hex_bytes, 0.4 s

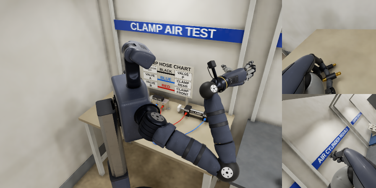R 401 432 851, 36 3 93, 92 -20 -35, 96, tips 15 -12 123, 21 106 124, 4 106 125, -13 107 122, -28 104 102. L -193 1111 1498, -7 91 40, 99 1 15, 3, tips 18 -34 106, 18 -58 108, 7 -45 62, -10 -42 56, -22 -42 51. Base. Camera 1150, -4 54 84, 100 8 0

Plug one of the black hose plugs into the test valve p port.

8008008008008008000008008008008008008008008008008008008008008008007F6AA46314187C7955FFF800800800800800800800800800800800800800800800800800800
